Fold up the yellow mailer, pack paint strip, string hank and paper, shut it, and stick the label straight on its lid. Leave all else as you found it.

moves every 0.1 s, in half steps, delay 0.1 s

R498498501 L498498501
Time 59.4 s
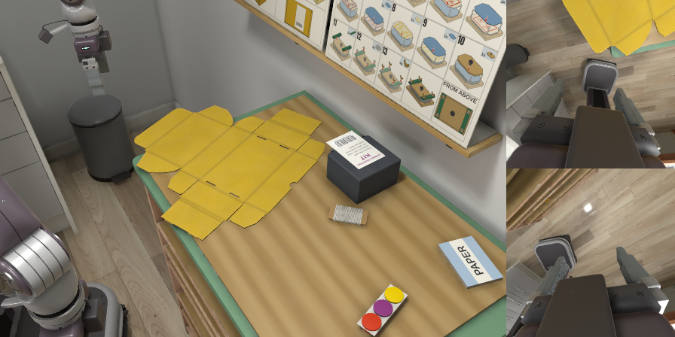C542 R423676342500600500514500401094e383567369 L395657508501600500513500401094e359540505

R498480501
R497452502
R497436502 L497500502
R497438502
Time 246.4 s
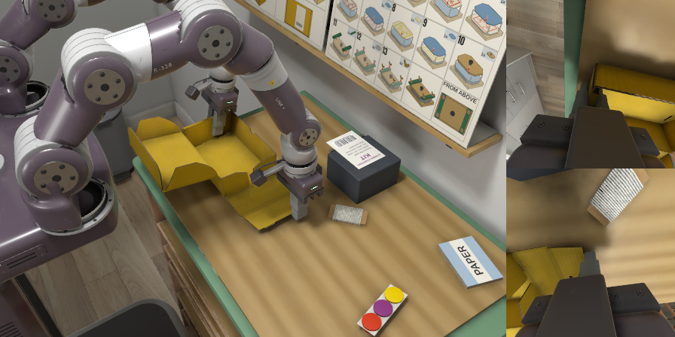C542 R507698431500600498553498415000e472582418 L460697506480598496552507415015e430586496

R477472534519500511500
R473482539526500517500
R472496541531500520510
R477508534533500521509
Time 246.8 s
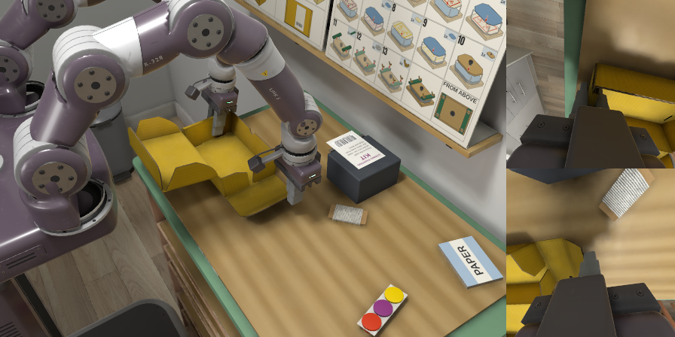C542 R504691436493599509552511415000e470578416 L460697506480598496552507415015e430587496

R483514526534500518522
R489536517530500516500
R491548516529500514517
R486544522532502512500
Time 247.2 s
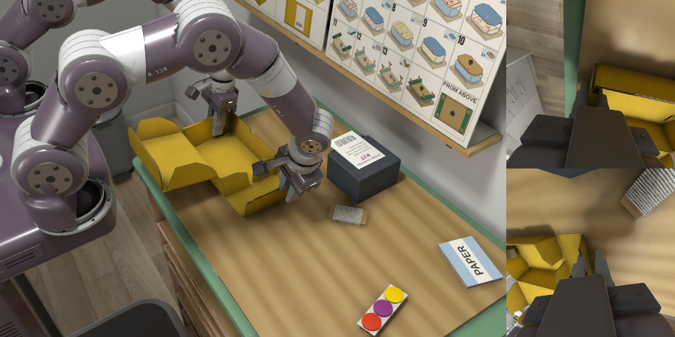C542 R502691440478591534548540422035e476584409 L460697506480598496552507415015e430587496

R502500503497500499500 L502502503500500500500
R507500496488500496500
R503502501495500496503
hold
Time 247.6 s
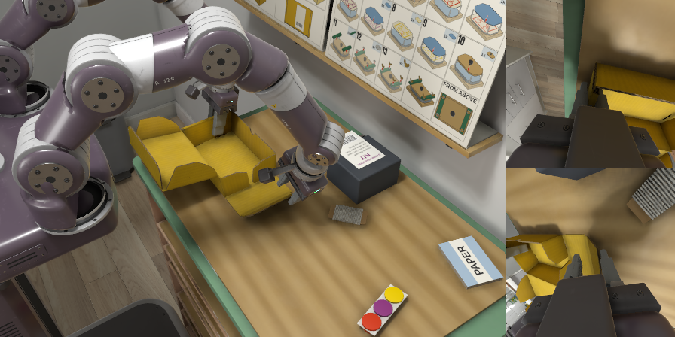C542 R502692441474588539546547425036e476585408 L460697506481598495552506415014e429586496

hold
hold
hold
hold
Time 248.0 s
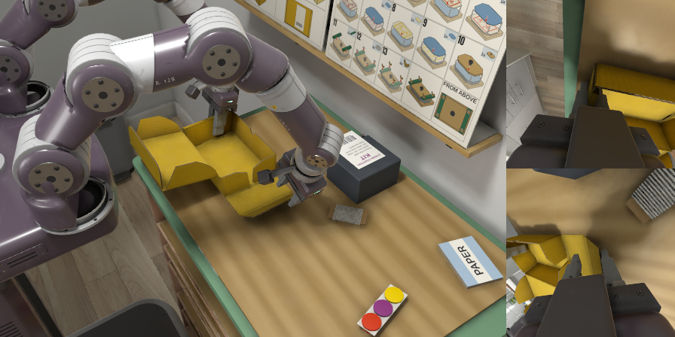C542 R502692441475589539547546424039e476585408 L460697506481598495552506415014e429586496

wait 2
R497496499500500500474
R497476499 L496506501505498504500
R498460501 L494510499506498506500
R498470501 L493512497
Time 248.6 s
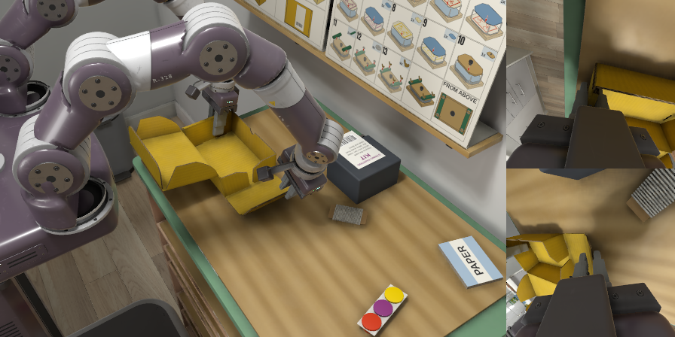C542 R502689441476589539547546424013e475583408 L460697506480598496552507415015e430586496

hold
hold
hold
hold
hold
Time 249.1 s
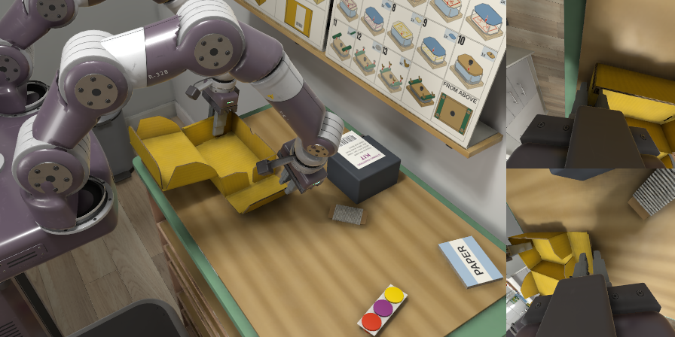C542 R502686441475589539547546424013e474581408 L460697506480598496552507415015e430587496

R499470498500500500517
R501444494500500500527
R509446477493500497500
R519462461487500492500
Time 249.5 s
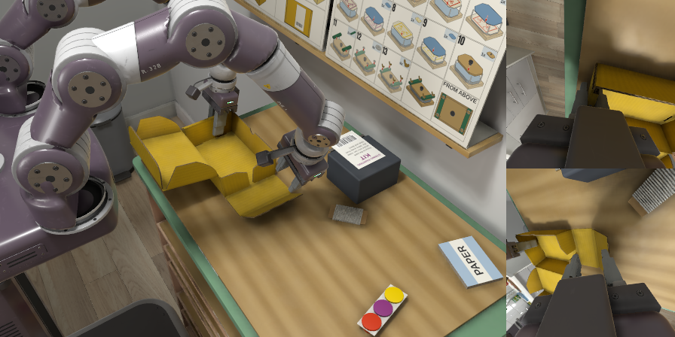C542 R502679440476589538547545424040e472576407 L460697506480598496552507415015e430587496

R527482453484498491500
R523498456486498493500
R515502473491500494500
R505500489
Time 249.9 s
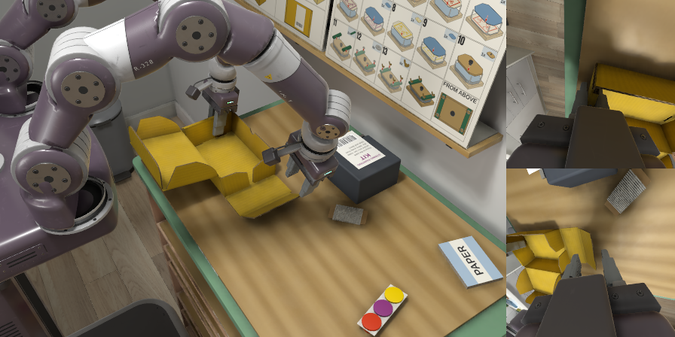C542 R507676431481594529550535420040e470573405 L460697506480598496552507415015e430587496

hold
hold
R497490502489500495491
R498482504479500487470
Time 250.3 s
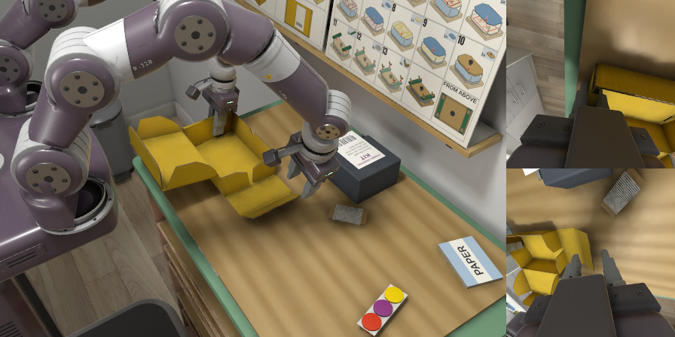C542 R508675430483595526550530419032e469571405 L460697506480598496552508415015e430587496

R496486505474502483500
R495500503473502485490
R498524504476500485500
R498546504481500489500
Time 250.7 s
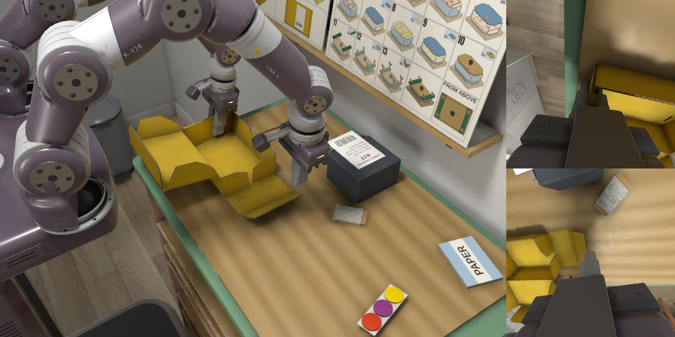C542 R507676431495600507552509415000e465568411 L460697506480598496552508415015e430587496

R498562501487500492500
R497568499492500496500
R497560499495500496500
R497546499
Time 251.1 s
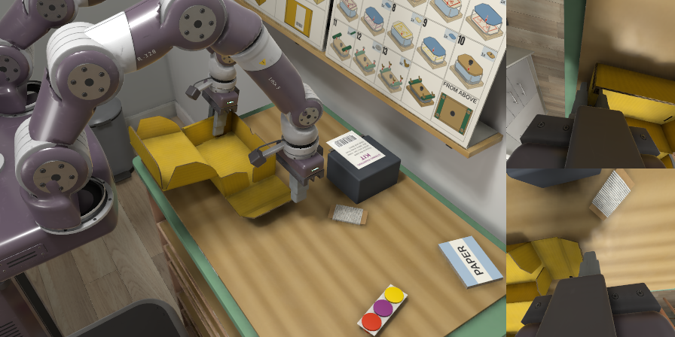C542 R507690432499600500552500415000e469576416 L460697506480598496552507415015e430587496

R500532500
R500520500
R499510498
hold
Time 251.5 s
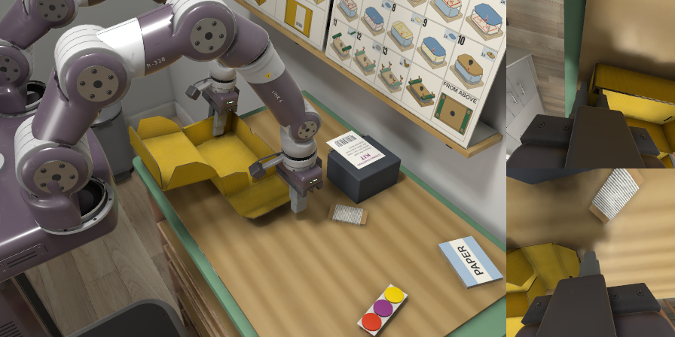C542 R507695432500600500552500415000e470580417 L460697506480598496552507415015e430587496

hold
hold
R496498505
R492496510
R492496513
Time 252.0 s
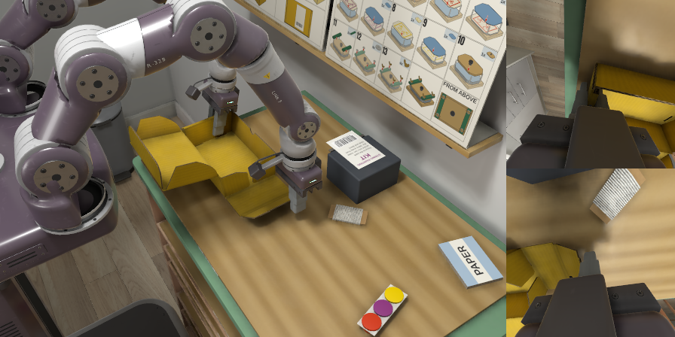C542 R507695433500600500552500415000e470580417 L460697506480598496552507415015e430587496

R490494514
R488486518510500508500
R482480524522500514500
R482484527528500517500
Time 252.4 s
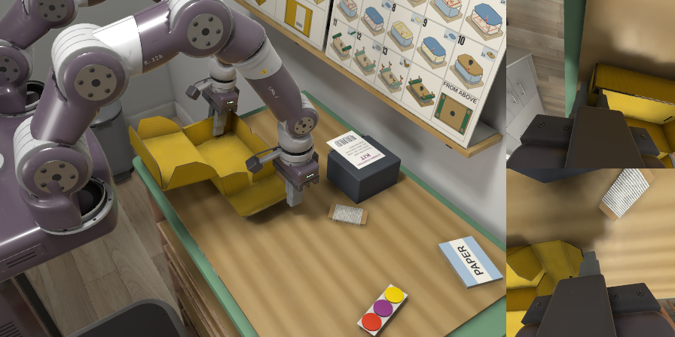C542 R505692436497600505552506415000e469578418 L460697506480598496552507415015e430587496

R483492526530500516510
R486504522530500516500
R489514517528500517513
R495524511527500515500
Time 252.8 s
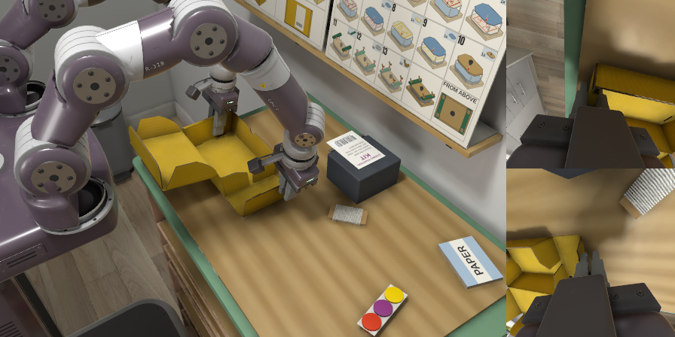C542 R501692441484595526550530419021e471580413 L460697506480598496552507415015e430587496

R496528505526500514513
R494514506529502512500
R490500514534504508509
R483494526536502507500
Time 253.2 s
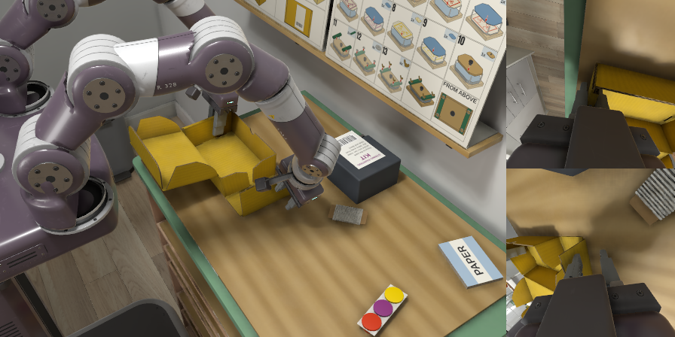C542 R500696443475586545545552427044e477588408 L460697506480598496552507415015e430586496

R476492533533502507505
R476488536524502508500
R475484538516500506500
R475478538
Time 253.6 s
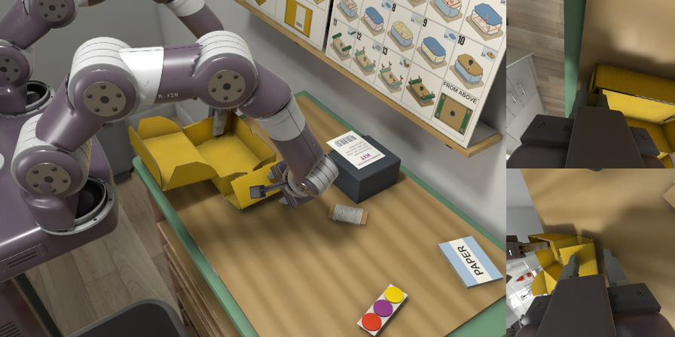C542 R495694451471572564540569440049e478592406 L460697506480598496552507415015e430587496

R477474534498500497500
R476474533488500493496
R478478532481500489496
R480486531472500487500
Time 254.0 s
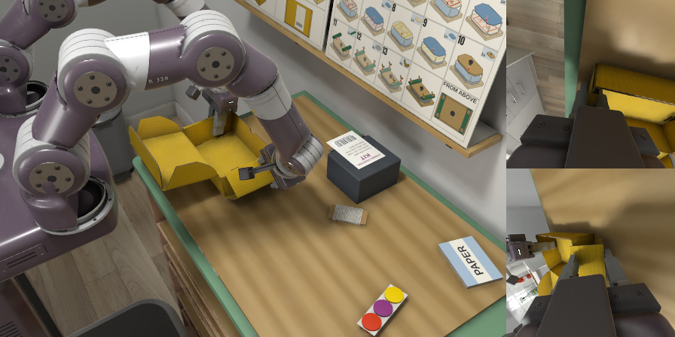C542 R492689457475576560542564436050e474586410 L460697506480598496552508415015e430587496

R480492531467500486500 L493512497502498503500
R481498529464498490500
R485502527462496494497
R489508519462496497500
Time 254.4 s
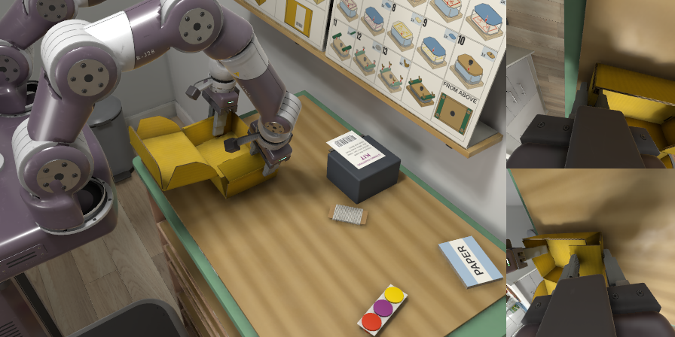C542 R488687463482590539548543423044e466578420 L460697506480598496552508415015e430587496

R493512512462498497500
R496516505462498497500
R499518503462496497500
R501524502462496497500
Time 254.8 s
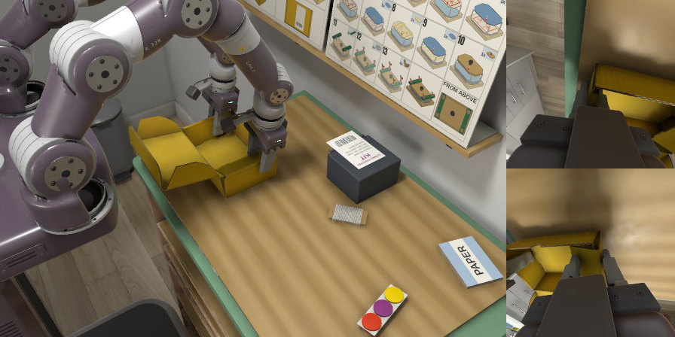C542 R487690465483598511550518416044e463577431 L460697506480598496552507415015e430587496

R502526499463498498496
R501530497467498498500
R502528496474498493479
R503518491485498496500
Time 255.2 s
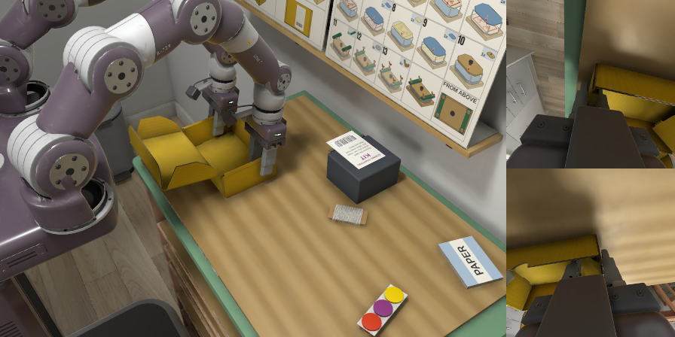C542 R487695465486598486552495415036e463586441 L460697506480598496552507415015e430587496

R503512493494498499490
R502508492497498499490
R503504491499500498490
R503504493500500500490
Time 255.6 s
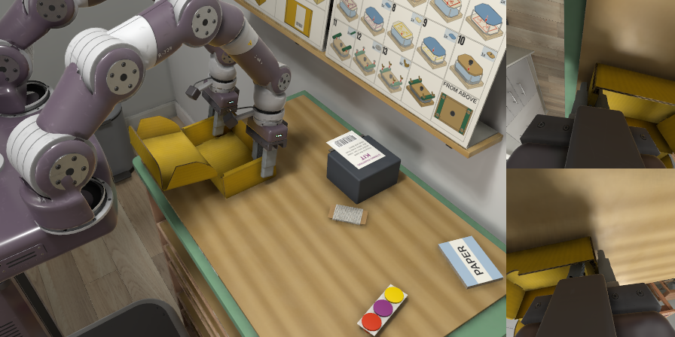C542 R488696463487598482553491415025e463587442 L460697506480598496552507415015e430587496

R501502494497500499490
R499500496497500499490
R501500497497500499490
R501500497497498499490
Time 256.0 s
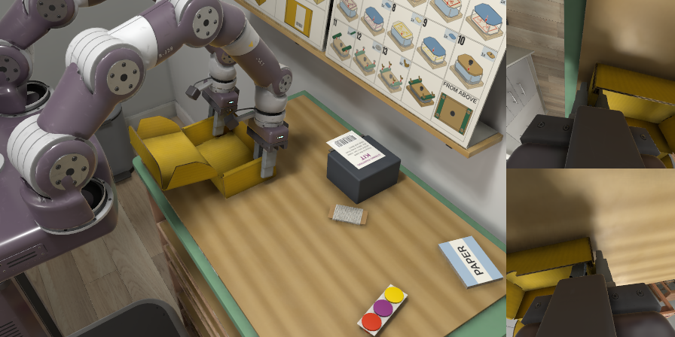C542 R489696463487598483552492415020e463587442 L460697506480598496552507415015e430587496

R501500497496498498490
R499500498496500498500
hold
hold
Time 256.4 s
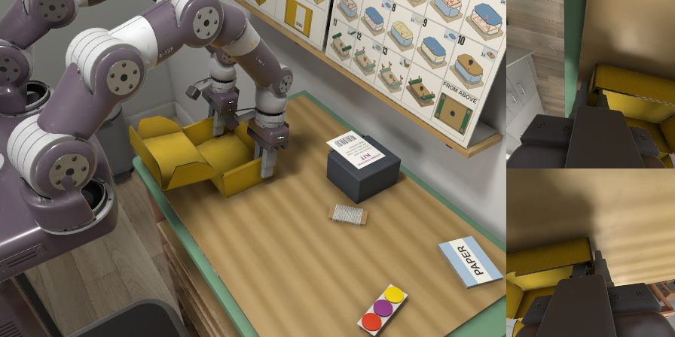C542 R489696463487598483552492415017e463587441 L460697506480598496552507415015e430587496

hold
hold
hold
hold
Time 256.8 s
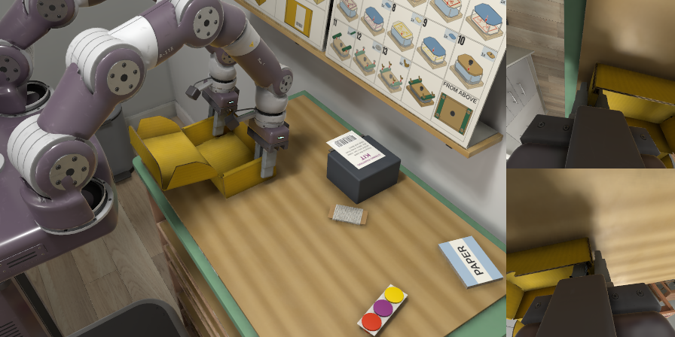C542 R489696463487598483552492415016e463587441 L460697506480598496552507415015e430587496

hold
hold
hold
hold
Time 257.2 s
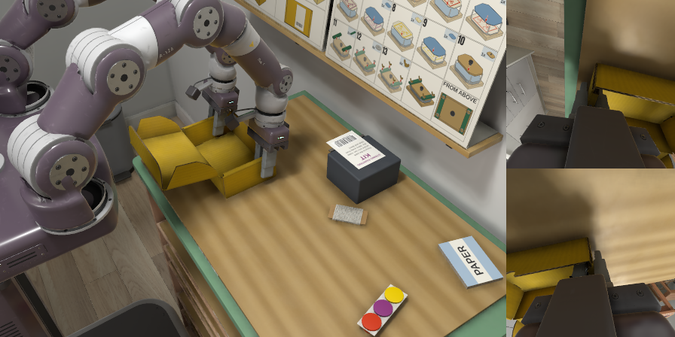C542 R489696463487598483552492415016e463587441 L460697506480598496552507415015e430587496

hold
hold
hold
hold
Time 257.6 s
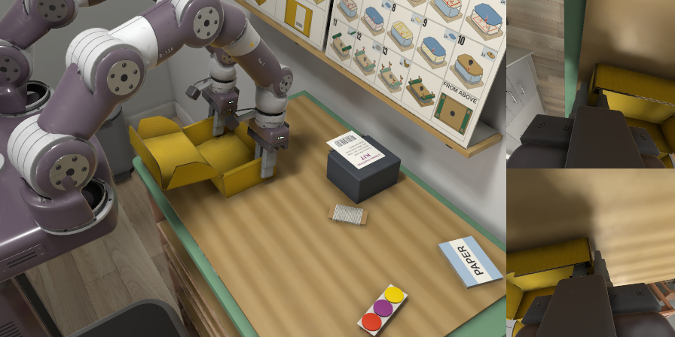C542 R489696463487598482552492415015e463587441 L460697506480598496552507415015e430587496

R497500502497498499490
hold
R497500502
hold
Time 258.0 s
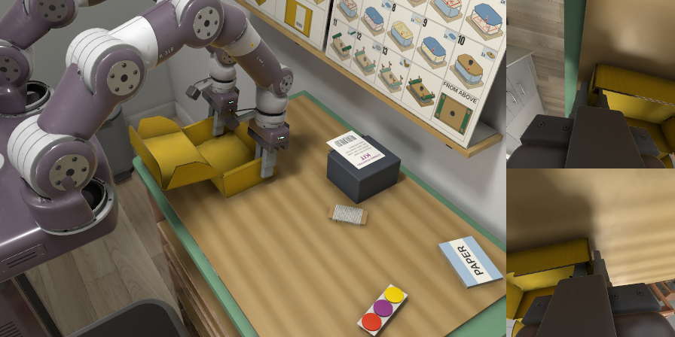C542 R489696462487598483552492415014e463587441 L460697506480598496552507415015e430587496

hold
hold
hold
L494512499502498503515
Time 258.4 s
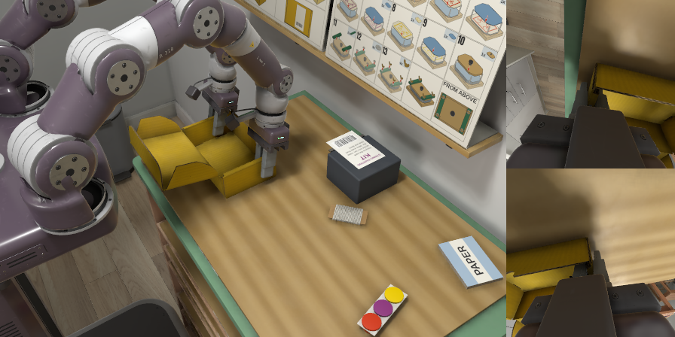C542 R489696462487598483552492415014e463587441 L460697506480598496552507415015e430587496

hold
L497506499
hold
hold
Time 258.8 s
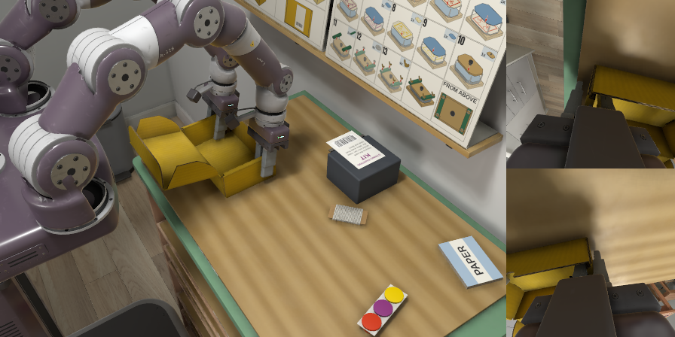C542 R489696463487598482553492415014e463587442 L460698506478598497553509415030e430588496

hold
L499494498
L499474498496500491500
L497448499492500481497
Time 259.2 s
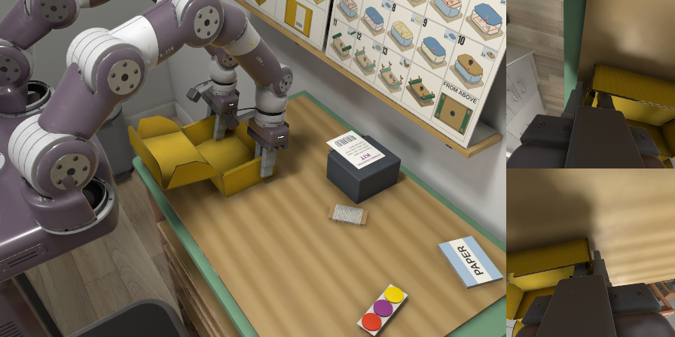C542 R489696463487598482553492415014e463587442 L460697506479598497553508415030e430588495

L498426497488498475500
L501418490484498470492
L508440468484498465500
L514470445484498465492
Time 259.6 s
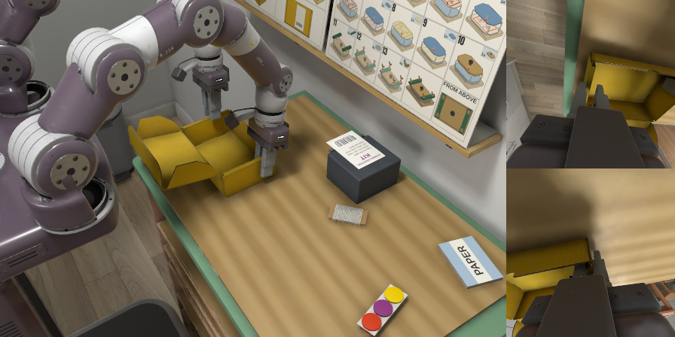C542 R489696463487598482553492415014e463587442 L460682504501599487553489416019e420572496

L520488429482498466500
L523496420482498466496
L522500418484500465500
L522500418484500465495
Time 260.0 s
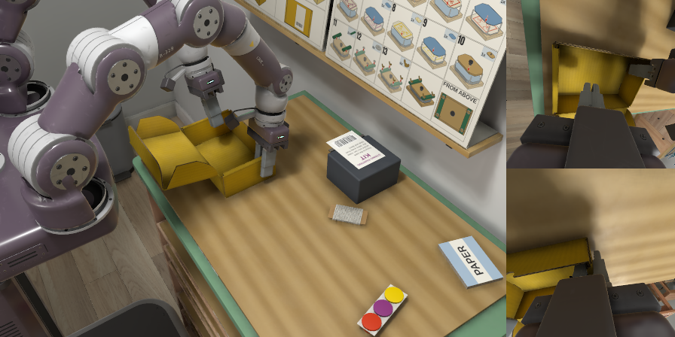C542 R489696463487598482553492415014e463587442 L465680488525594476548466419004e414567492

L523498420482498466500
L523496420482498466500
L522496418483498463500
L522498421484498465500
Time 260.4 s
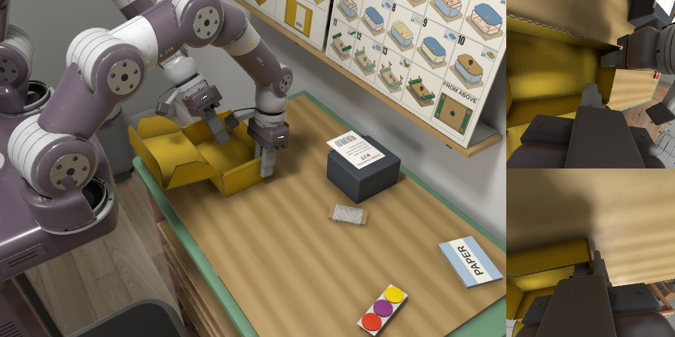C542 R489696463487598482553492415014e463587442 L470680471548581466538446425000e408572485

L519502432488500472500
L518506445491500479500
L517510457
L517514467
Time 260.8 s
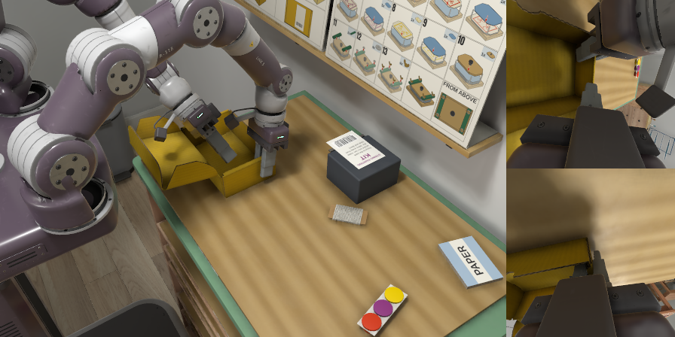C542 R489696463487598482553492415014e463587442 L474681458561569461528435430000e402581478

L510516479
L502514492
L499516496
R497500499499502498500
